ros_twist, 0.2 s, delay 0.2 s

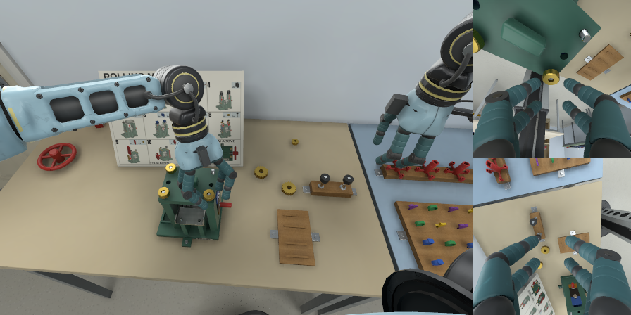R 331 -401 1129, 1 1 -100, -86 50 0, 36, tips 19 -26 131, 19 26 131, -19 26 131, -19 -26 131. L 372 -39 1063, -41 -8 -91, 20 -98 0, 30, tips 19 23 131, 19 -23 131, -19 -23 131, -19 24 131. Base. Camera 126 -23 1486, 60 -17 -78, -28 -96 0

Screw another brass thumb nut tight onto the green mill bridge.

right_twist: {linear: {x: 0.000, y: 0.000, z: 0.000}, angular: {x: 0.00, y: 0.00, z: 0.00}}
right_gripper: {position: 0.036}
right_thumb: {thumb_x: 0.000, thumb_y: 0.000, thumb_z: 0.000}
right_index: {index_x: 0.000, index_y: 0.000, index_z: 0.000}
right_middle: {middle_x: 0.000, middle_y: 0.000, middle_z: 0.000}
right_ring: {ring_x: 0.000, ring_y: 0.000, ring_z: 0.000}
left_twist: {linear: {x: 0.030, y: -0.013, z: 0.000}, angular: {x: -0.01, y: -0.01, z: 2.17}}
left_gripper: {position: 0.031}
left_thumb: {thumb_x: 0.000, thumb_y: 0.000, thumb_z: 0.000}
left_index: {index_x: 0.000, index_y: 0.000, index_z: 0.000}
left_middle: {middle_x: 0.000, middle_y: 0.000, middle_z: 0.000}
left_ring: {ring_x: 0.000, ring_y: 0.000, ring_z: 0.000}
cmd_vel: {linear: {x: 0.000, y: 0.000}, angular: {z: 0.00}}
